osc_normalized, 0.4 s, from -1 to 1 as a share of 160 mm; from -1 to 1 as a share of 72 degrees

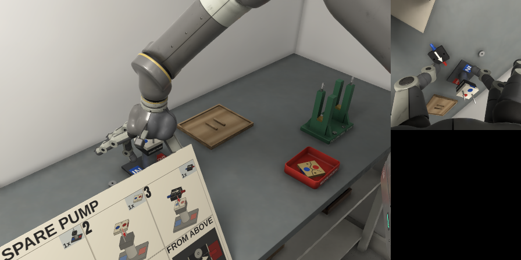R 676 -105 122, 11 -7 -99, 99 0 11, 72, tips 0 -49 176, 30 125 157, 0 46 178, -30 122 159. Base. Camera 346 670 803, 22 -79 -57, -96 -29 3

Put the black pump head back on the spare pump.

[-0.268, -0.048, -0.256, 0.022, 0.085, 0.376, 0.05, 0.000, 0.000, 0.000, 0.000, 0.000, 0.000, 0.000, 0.000, 0.000, 0.000, 0.000, 0.000, 0.000, 0.000, 0.000]
